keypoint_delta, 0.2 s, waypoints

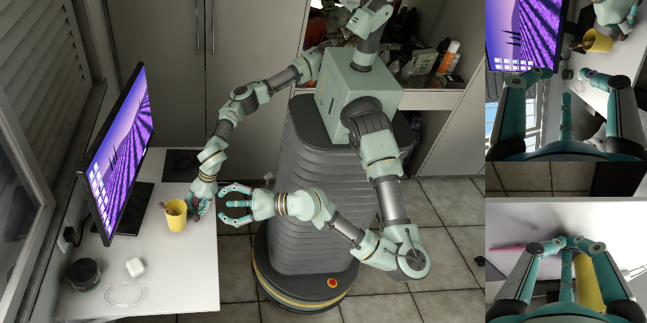R -92 1019 799, -19 97 -15, -38 -21 -90, 5, tips 0 -7 147, 6 4 146, -15 10 147. L 3 791 643, -90 36 24, 43 66 62, 48, tips 0 32 147, 28 -16 147, -28 -16 147. Camera 1037, 4 69 72, 100 -6 0

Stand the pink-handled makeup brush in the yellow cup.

R500485502498499492502500501t500510495i490494494m511492495 L500500500498497497502503503t500500500i500500500m500500500
